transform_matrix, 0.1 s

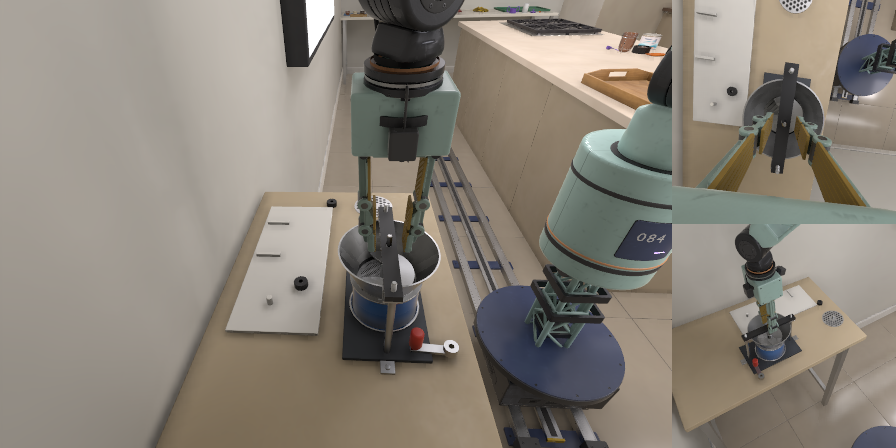R 379 -662 181, -6 1 -100, 0 100 1, 44. Camera 810 -715 527, -80 -6 -60, -6 100 -2
matrix: -0.998 0.003 -0.062 0.379 0.002 1.000 0.014 -0.662 0.063 0.014 -0.998 0.181; gripper: 0.044

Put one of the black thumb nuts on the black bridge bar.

matrix: -0.998 0.003 -0.063 0.372 0.002 1.000 0.015 -0.664 0.063 0.015 -0.998 0.213; gripper: 0.041
